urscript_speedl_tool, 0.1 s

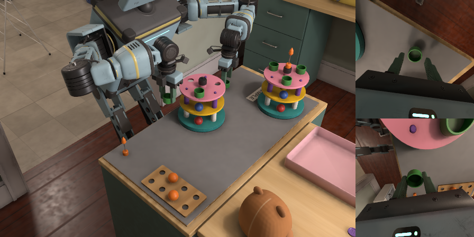R -47 846 1124, 1 100 0, 79 -1 -61, 38. L 214 961 1418, 0 100 0, 49 0 87, 54. Base. Camera 1022, -1 65 76, 100 1 0

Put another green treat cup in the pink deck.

speedl(in_tool([0.190, -0.031, -0.105, -0.04, -0.04, -0.48]), a=5) # right
rq_move(169) # right
speedl(in_tool([0.000, 0.000, 0.000, 0.00, 0.00, 0.00]), a=5) # left
rq_move(131) # left
set_base([0.000, 0.000, 0.00])
